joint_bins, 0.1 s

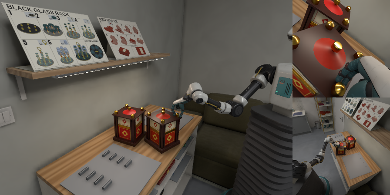R joints 44 -5 74 -34 -94 47, 603 -271 239, -1 0 -100, 59 -81 -1, 29, tips 16 25 125, 23 69 126, 6 69 125, -10 41 61, -22 40 55. Torso joints 443. Base. Camera 1091 669 724, -25 -91 -33, -96 27 0

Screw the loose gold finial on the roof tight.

125 137 140 160 129 91 77 128 128 128 128 128 128 128 128 128 128 128 129 128 128 128 128 128 128 128
